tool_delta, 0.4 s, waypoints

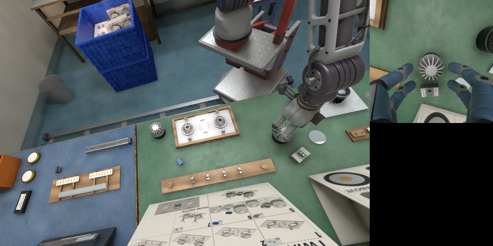R 257 570 262, 0 100 0, 85 0 52, 60, tips 19 -39 147, 18 38 147, -18 38 147, -18 -38 147. Base. Camera 655, -15 87 47, 99 17 0

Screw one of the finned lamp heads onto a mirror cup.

R500499543500500500501t500500500i500500500m500501500r500500500 B500500500
